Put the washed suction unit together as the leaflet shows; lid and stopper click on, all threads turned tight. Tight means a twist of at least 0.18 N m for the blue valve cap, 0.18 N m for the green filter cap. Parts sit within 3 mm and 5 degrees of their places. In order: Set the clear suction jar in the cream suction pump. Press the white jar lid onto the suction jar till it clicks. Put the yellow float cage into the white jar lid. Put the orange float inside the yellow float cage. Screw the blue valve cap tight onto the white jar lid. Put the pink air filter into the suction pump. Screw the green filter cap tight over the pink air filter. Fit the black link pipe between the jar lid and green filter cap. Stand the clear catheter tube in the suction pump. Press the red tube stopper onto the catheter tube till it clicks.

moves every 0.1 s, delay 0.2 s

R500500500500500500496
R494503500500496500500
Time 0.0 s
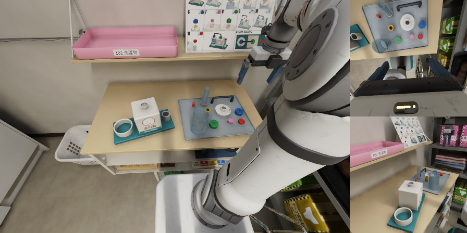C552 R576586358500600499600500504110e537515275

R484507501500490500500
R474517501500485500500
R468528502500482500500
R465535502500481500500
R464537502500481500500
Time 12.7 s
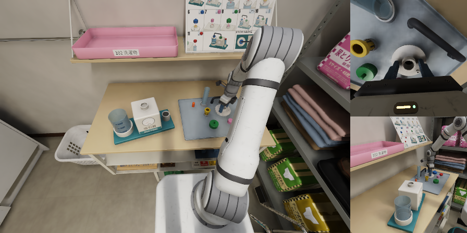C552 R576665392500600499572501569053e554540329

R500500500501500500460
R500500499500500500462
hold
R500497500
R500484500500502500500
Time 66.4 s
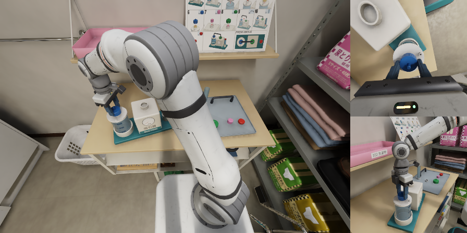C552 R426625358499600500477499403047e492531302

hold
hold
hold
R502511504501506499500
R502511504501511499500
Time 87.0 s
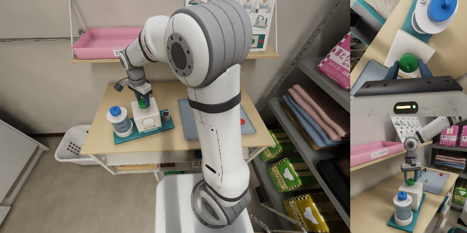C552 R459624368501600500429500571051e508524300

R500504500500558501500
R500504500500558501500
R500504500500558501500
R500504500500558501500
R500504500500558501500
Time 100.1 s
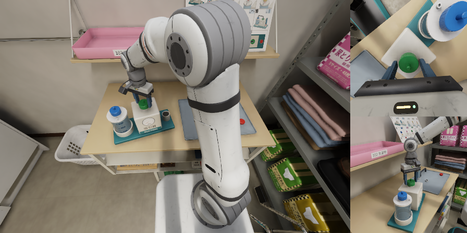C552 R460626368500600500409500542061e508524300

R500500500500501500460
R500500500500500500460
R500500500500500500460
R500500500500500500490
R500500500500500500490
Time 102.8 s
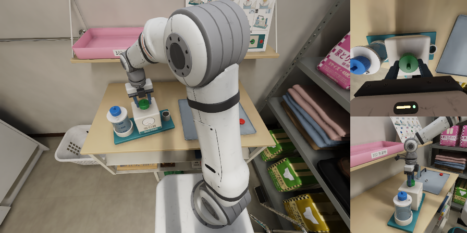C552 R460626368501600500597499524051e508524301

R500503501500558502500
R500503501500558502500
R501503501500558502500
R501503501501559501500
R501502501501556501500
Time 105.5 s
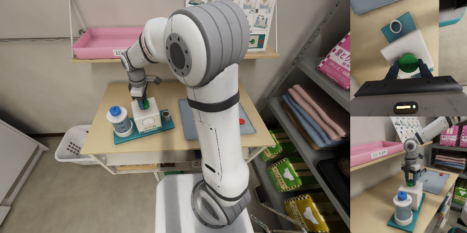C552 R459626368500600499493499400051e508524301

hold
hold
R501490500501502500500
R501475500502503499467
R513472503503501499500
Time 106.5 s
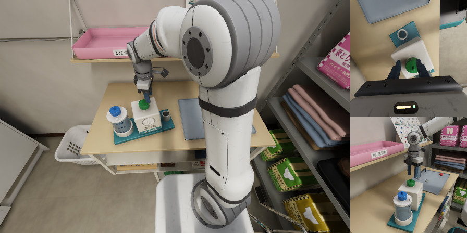C552 R470618371500600504493504400037e515521296

R554516516505497499500
R554516515504498499500
R554515515504498499500
R554515516505498500500
R554515516505497500500
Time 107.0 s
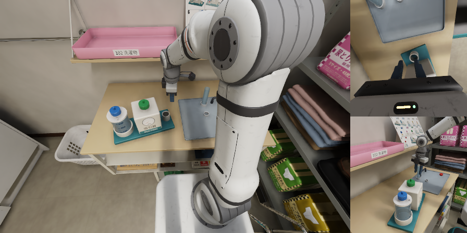C552 R498626378500599512497512401030e523520295

R554516515505497499500
R553516516505498499500
R553516516505498500500
R554515516504497500500
R554515515504497499500
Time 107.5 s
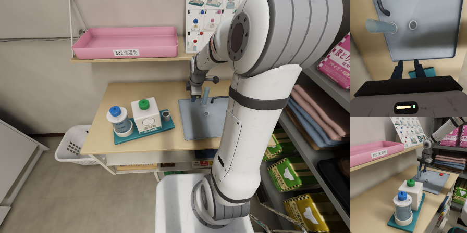C552 R526634386499598520502520402030e531520299

R554515515505498499500
R554516516505498500500
R554516516505498500500
R553516516505498500500
R549515520504498499500
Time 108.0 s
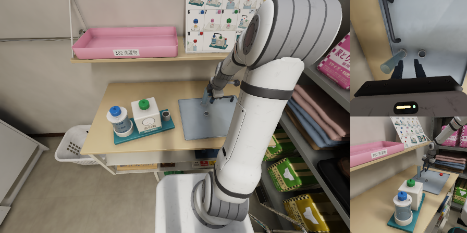C552 R554642394498596528506528404030e541524308

R544516527503498499500
R532516533
R519513533501499500500
R508508524
R503503511
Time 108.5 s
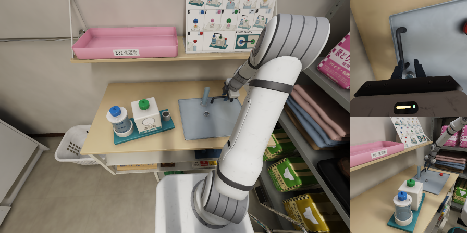C552 R577650406497594533509533406030e554533321

hold
hold
hold
hold
hold
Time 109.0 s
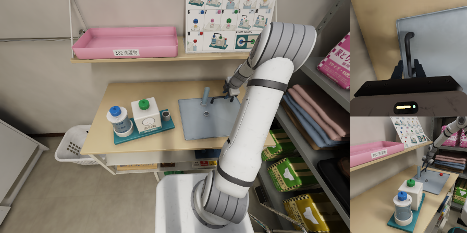C552 R580653412496594534510534406030e556537325

R499499500
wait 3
R500505501
R500511503500501500493
R499518506
R499520507
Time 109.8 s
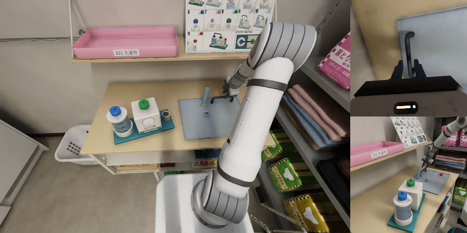C552 R579653412497594534510534406030e556538326

R499515505
hold
hold
R500499499500500500477
hold
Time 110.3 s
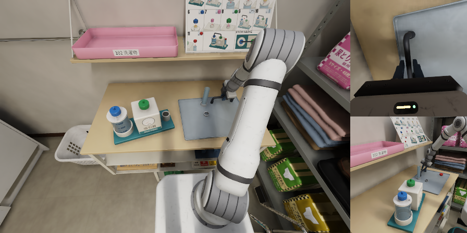C552 R579660415497594534509534406023e557542330

hold
hold
R500497500
R500484498
R498470494501499500500
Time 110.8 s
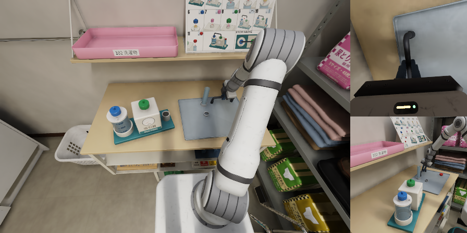C552 R579660414497594534509534406013e557542330

R494461481
R489460468500498500500
R481461463499498500500
R473465465499497500500
R462472471
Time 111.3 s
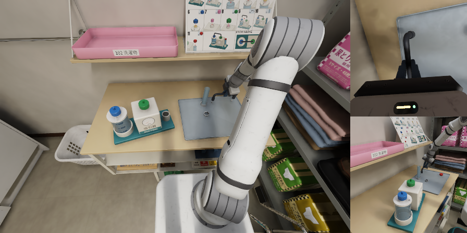C552 R577646407496594535510535407013e553532319

R454477476500497500500
R450479479
R449479479500497501500
R449480479
R449481479499497501500
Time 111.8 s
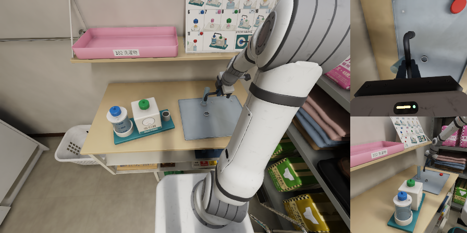C552 R557631393496594534514534407013e541521300

R449480480
R449480480500497500500
R450480480500497500500
R450480479500497501500
R449480480
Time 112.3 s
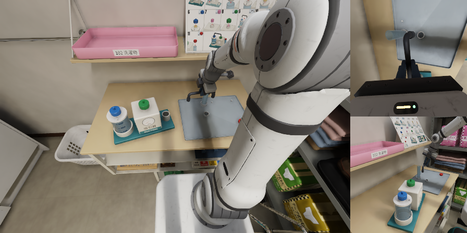C552 R531621383494594534518534408013e533516284

R449480480500498501500
R449480480499497501500
R449480480499497501500
R449480480500497501500
R449480479500497500500
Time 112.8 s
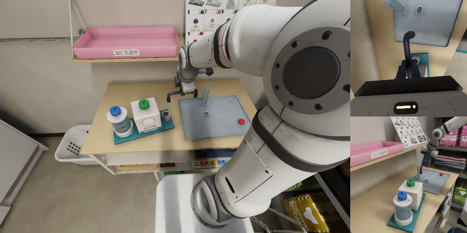C552 R505611372492594533522534409013e532515272

R449480479
R448480480499498501500
R448480480499497501500
R449481481500497501500
R447486484500497501500
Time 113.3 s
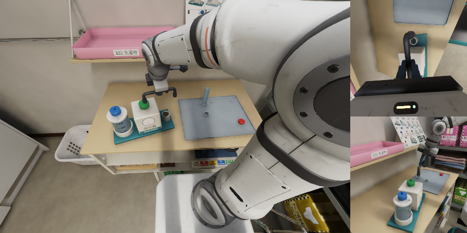C552 R478600362491594533526534410013e532515268

R446494491
R450511504
R458525516500499500500
R470529520
R481525518
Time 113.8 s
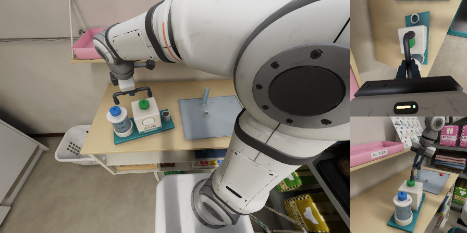C552 R452596356490594533529534411013e523516276

R492514511500500501500
hold
R500500500
hold
hold
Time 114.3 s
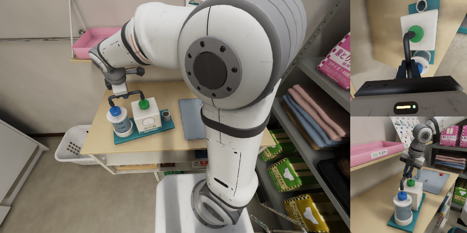C552 R443606363489594532529534411013e513519285

R500504500
R499507499
R499510499
R500510500
R501510500
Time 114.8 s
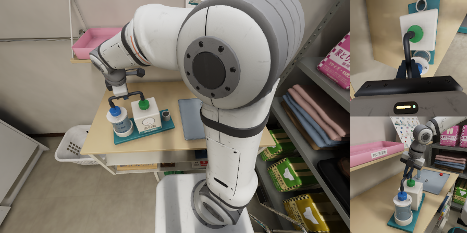C552 R442608363489594532529534411013e513519285

R500509500
R500508500
R500506500
hold
hold
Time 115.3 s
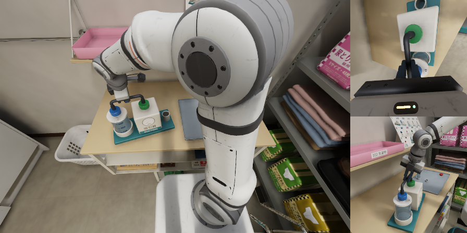C552 R442613363489594532529534411013e511519286

R500502500
hold
R500500500500500500500
hold
hold
hold
R500500500500500500512
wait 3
R500499500
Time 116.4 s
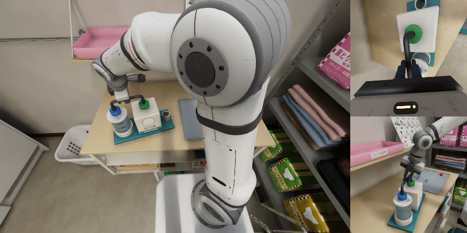C552 R442613363490594533530534411020e511519286

R501489496
R504476493499498500526
R518475500499492498500
R534485513498487495500
R545496522498484494500
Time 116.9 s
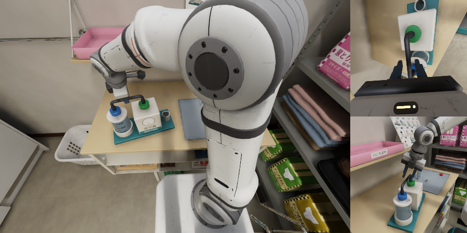C552 R444607361489594532532534411038e513519284

R548500524498482494500
R550501523499482493500
R550501524499482492500
R550503524500483493500
R550504525501483493500
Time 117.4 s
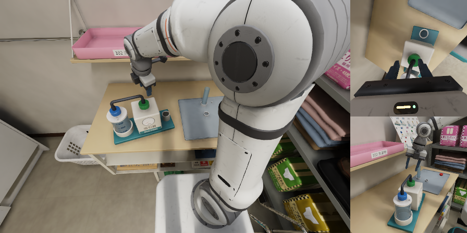C552 R467605372490596526560526424051e521517284

R550506524501483493500
R549507524501483492500
R549509524501483493500
R549510523502483493500
R549513523503483493500
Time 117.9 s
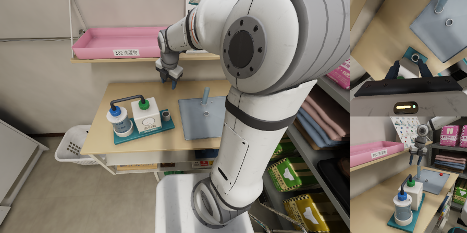C552 R493608384494597524583518446051e525517288

R549515523503483493500
R549516523503483493500
R548517523503483493500
R547518522504483494500
R547519522505484494500
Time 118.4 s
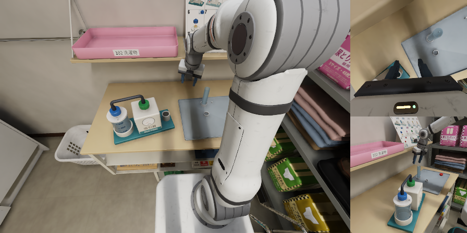C552 R519616396497596526596510475051e529519295

R547519522505484494500
R546518522505484495500
R536520518504487496500
R523522511502492497500
R510516504
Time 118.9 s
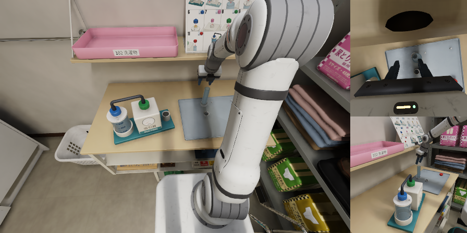C552 R543625407497594533600502504051e536523306

R503507501501499500500
R500501500501500500500
hold
R500499500
hold
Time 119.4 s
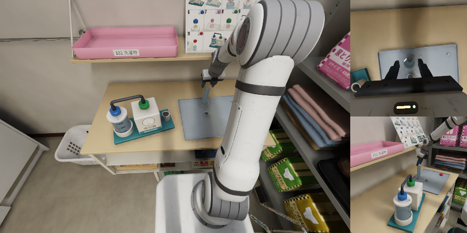C552 R547631409497594534600500509051e539525311

hold
R500505500
R501512501
R501520501
R500523501500500500493
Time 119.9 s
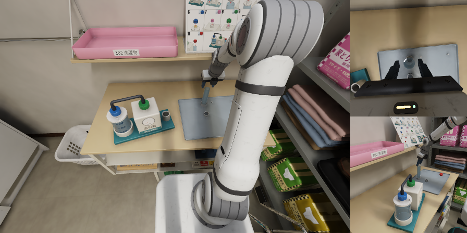C552 R547632409497594534600500509051e539526311

R500520500
R500513500
R500506499
hold
hold
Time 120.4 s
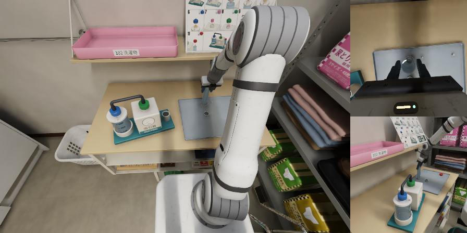C552 R547641409497594534600500509044e539528316

R500499500500500500486
hold
hold
hold
R500497500
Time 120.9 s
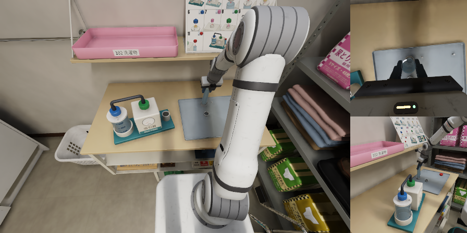C552 R547641409497594534600500509034e539528316

R500485500500499500495
R498472499500498500500
R490471494500491500500
R480478490500485500500
R472487486500481500500
R468492484500480500500
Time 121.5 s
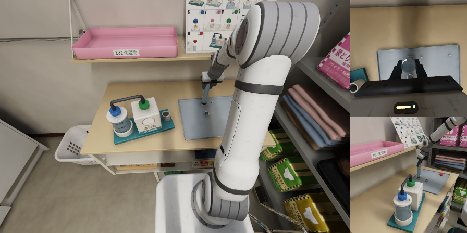C552 R546633408495594534599500514033e539526312

R467494483500480500500
R467494483500481500500
R467494482500481500500
R467493482500481500500
R467493483500480501500
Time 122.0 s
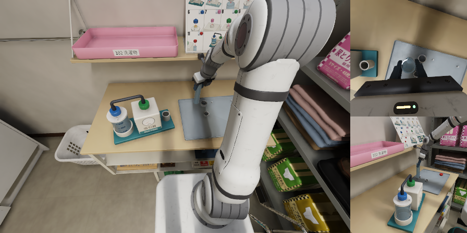C552 R530628401484594530588500547033e535522304

R467494483500480500500
R467494482499480500500
R467493482499481500500
R468493482500481501500
R468494482500481500500
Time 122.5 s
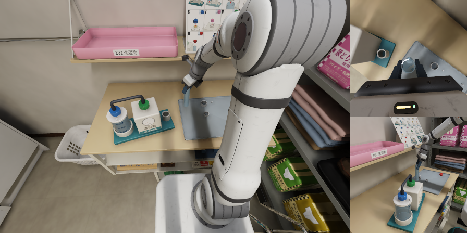C552 R512625392475594523567499575033e531520299

R467494482500481500500
R467494482500480500500
R468494482500480501500
R469495483500481501500
R474502485500486500500
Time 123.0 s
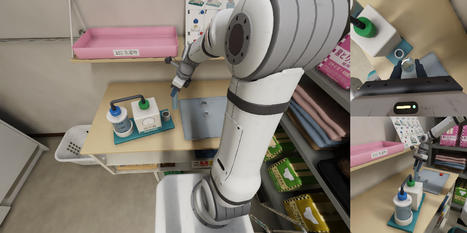C552 R495622383469594513537500593033e528519295

R481510489500491500500
R491509494499495500500
hold
hold
R500499500
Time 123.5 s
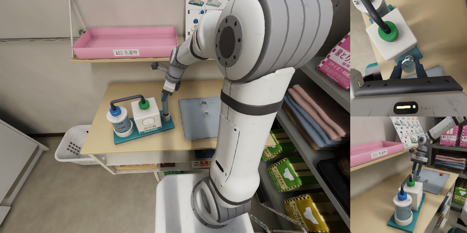C552 R484623376466594505515500599033e525520296

R500500500
R500504500
R500507499
R500510499
R500511499
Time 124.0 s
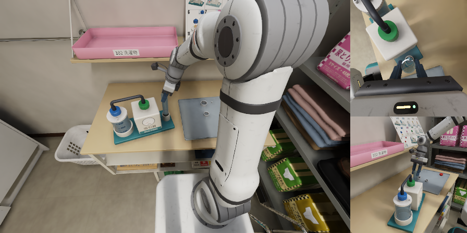C552 R484624376466594505515500599033e525520297

R500515500
R500519500
R501521500
R501520500
R500515500
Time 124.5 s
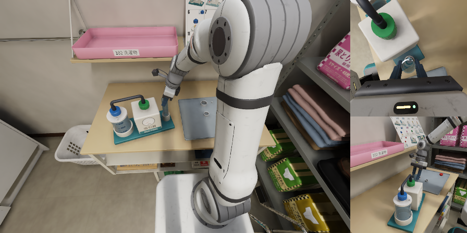C552 R484632376466594505515500599033e524521300

R500509500
hold
hold
hold
R500500500500500500500
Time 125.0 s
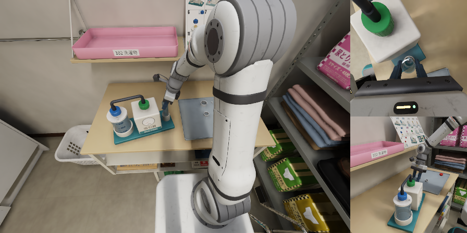C552 R484637376466594505515500599033e523523304

hold
hold
hold
R500500500500500500512
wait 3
R500499500
R500488500
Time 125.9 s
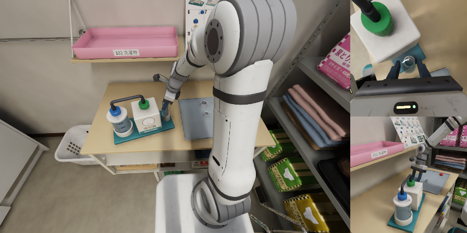C552 R484637376466594505515501599045e523523304

R501474500
R512472498500500498500
R526481498500500497508
R540496498500500496500
R550508498499500495500
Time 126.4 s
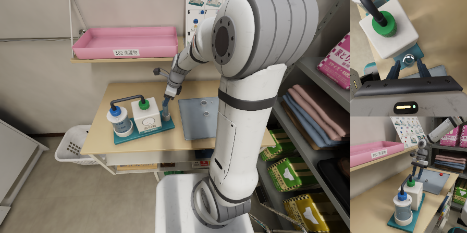C552 R487629376468594505515500599045e524521299

R555514497499500495500
R556515498499500495500
R556515497500500495500
R556516497500500495500
R556516497499500494500
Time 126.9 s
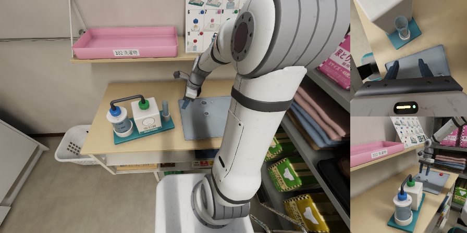C552 R513633374475597504515500599053e531520297

R556516497499500494500
R556516498499500494500
R556515497499500495500
R556515498499500495500
R556515498500500494500
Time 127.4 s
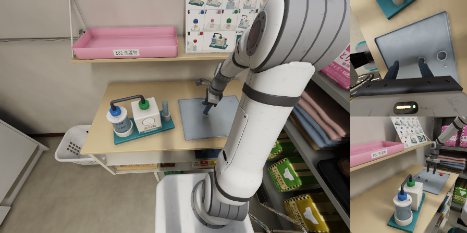C552 R542641372483599502515500599053e538521301

R557516497500500494500
R556515497499500494500
R556515498499501494500
R556515498499501494500
R557515498500500495500
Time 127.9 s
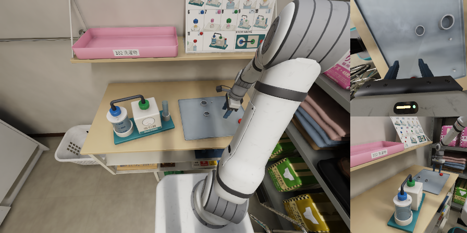C552 R571649370491600501515500599053e549525307

R555516498499500495500
R544518498499500496500
R528521499500500497500
R514516500
hold
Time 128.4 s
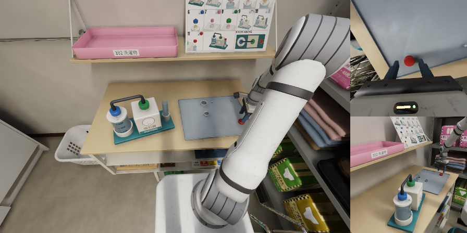C552 R596657369498600500516501599053e562531313

R500501500500500499500
hold
R500500500
hold
hold
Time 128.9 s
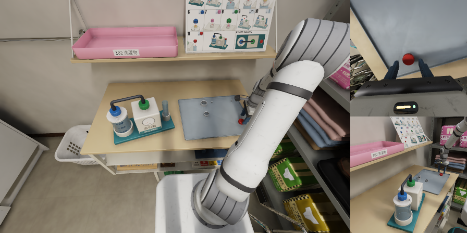C552 R599661369500600500516500599053e564533315

R499505500
R499510500500500500493
R499515500
R500516500
R500512500
hold
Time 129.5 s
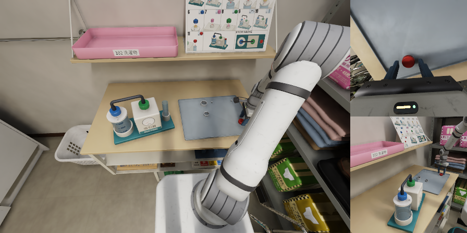C552 R598665369500600500516500599048e565535317

hold
R500499499500500500460
R500500500500500500460
R500500500500500500462
hold
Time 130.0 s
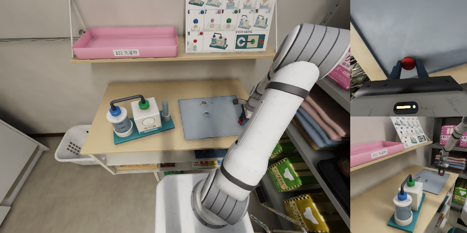C552 R598667369500600500516500599036e566536319

R498498500
R491488500
R481478501
R465475501
R452478502
R445479503
